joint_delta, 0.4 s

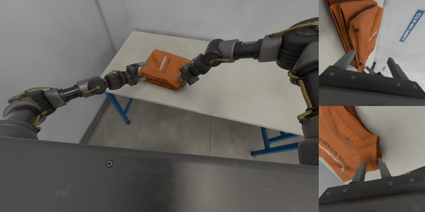R joints 95 19 -121 88 -38 -6 26, 631 -92 101, 32 30 -90, -65 -62 -44, 35. L joints 49 45 -73 103 -3 -18 -26, 641 144 150, 73 -61 -31, 23 -20 95, 95. Torso joints 766. Base. Head 5 60. Camera 117 6 645, 50 4 -87, 9 -100 0

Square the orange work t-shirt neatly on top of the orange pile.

R509521509557494458532500 E500500
